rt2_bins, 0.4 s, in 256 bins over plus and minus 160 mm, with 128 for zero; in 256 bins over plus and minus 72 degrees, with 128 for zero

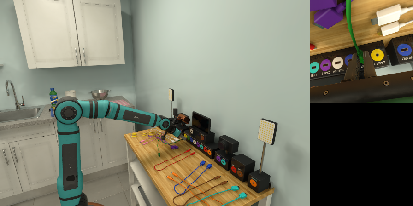R 784 -169 908, 72 -18 -67, 24 97 -1, 11. Camera -49 -911 1482, 60 76 -27, 78 -62 -3

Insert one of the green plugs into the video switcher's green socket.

0 134 127 129 128 127 129 255
